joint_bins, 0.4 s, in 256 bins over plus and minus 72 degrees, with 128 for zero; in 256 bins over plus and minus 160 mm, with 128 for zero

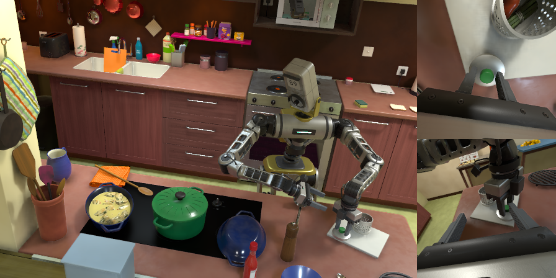R joints 62 37 -66 95 -64 37 -50, 500 22 127, 17 94 -30, 98 -18 0, 90. L joints 82 14 -78 55 -102 93 163, 576 104 38, 1 0 -100, 84 54 0, 40. Torso joints 430. Base. Camera 1884 -538 1131, -89 3 -46, 0 100 6

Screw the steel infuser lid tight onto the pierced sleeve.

128 128 128 128 128 128 128 209 128 128 128 128 128 128 128 24 128 128 128 128
